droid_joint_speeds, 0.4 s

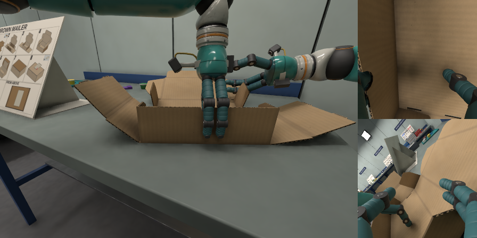R joints 65 50 -36 68 140 -56 49, 632 -112 105, 22 96 -16, 72 -28 -64, 72, tips 0 -43 146, 12 42 147, -12 49 147. L joints 100 24 -68 71 92 -95 -111, 487 -40 27, -17 -2 -98, 98 3 -17, 85, tips 0 49 144, 12 -52 146, -12 -53 146. Torso joints 437. Base. Head 4 22. Camera 195 6 152, 92 6 -38, 6 -100 0

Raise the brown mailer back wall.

[-0.22, 0.10, 0.18, 0.35, -0.10, -0.10, -0.51, 0.27, 0.000, -0.027, 0.000, 0.000, 0.029, 0.000, 0.000, 0.031, -0.001, 0.00, 0.00, 0.00, 0.00, 0.00, 0.00, 0.00, 0.30, 0.000, 0.000, 0.000, 0.000, 0.000, 0.000, 0.000, 0.000, 0.000, 0.000, 0.000, 0.000, 0.000, 0.00, 0.00]
